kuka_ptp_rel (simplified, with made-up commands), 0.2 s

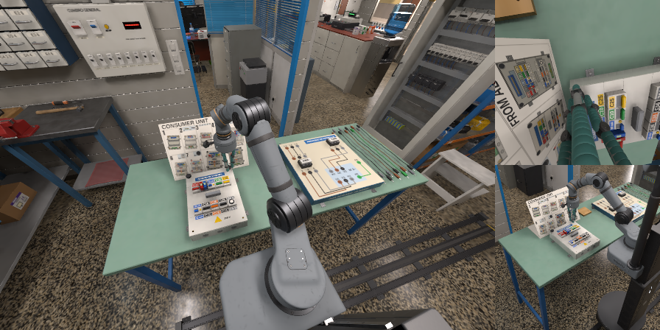R joints 16 -31 40 86 -18 65 56, 616 59 78, -1 -1 -100, -85 -52 1, 24. Torso joints 762. Base. Camera 16 145 736, 65 -21 -73, -30 -95 0

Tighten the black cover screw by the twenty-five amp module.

PTP_REL {A1 -1.72, A2 2.38, A3 -0.21, A4 0.74, A5 0.26, A6 -0.58, A7 20.73}
GRIP(11.4)
